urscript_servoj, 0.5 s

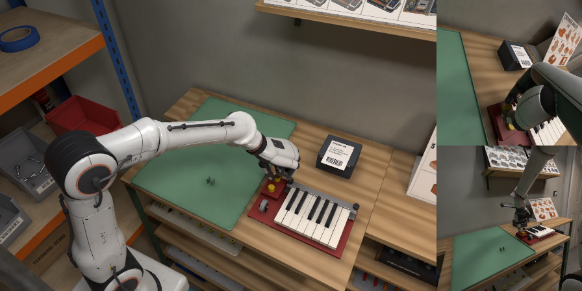R joints 20 4 116 -41 36 44, 575 -229 947, 0 2 -100, 66 -75 -2, 3, tips 17 49 176, 23 84 177, 9 64 89, -14 61 79, -31 59 72. Torso joints 443. Base. Camera -86 -450 1801, 58 38 -71, 47 -88 -9
servoj([0.3473, 0.0687, 2.0310, -0.7223, 0.6312, 0.7609])
rq_move(249)
set_thumb([0.017, 0.049, 0.176])
set_index([0.023, 0.084, 0.177])
set_middle([0.009, 0.064, 0.089])
set_ring([-0.014, 0.061, 0.079])
set_little([-0.031, 0.059, 0.072])
set_torso([0.443])
set_base([0.000, 0.000, 0.0000])

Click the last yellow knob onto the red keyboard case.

servoj([0.3507, 0.0756, 2.0401, -0.7236, 0.6062, 0.7807])
rq_move(255)
set_thumb([0.021, 0.067, 0.170])
set_index([0.026, 0.066, 0.171])
set_middle([0.009, 0.063, 0.089])
set_ring([-0.015, 0.061, 0.079])
set_little([-0.030, 0.059, 0.072])
set_base([0.000, 0.000, -0.0003])
